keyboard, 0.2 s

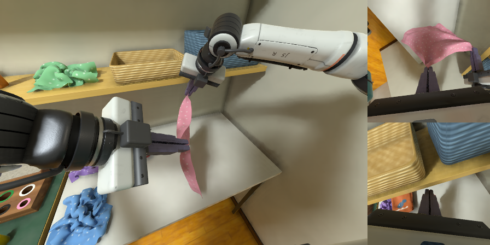R 19 227 463, -26 77 59, 95 31 1, 2. L -3 232 189, 63 63 46, -20 -44 87, 3. Base. Head -12 40. Camera 1377, 0 64 77, 100 0 0

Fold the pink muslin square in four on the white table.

R> a13 f2 s4 i2 q4 l2 L> d13 f1 s4 i1 e3 l2 z2
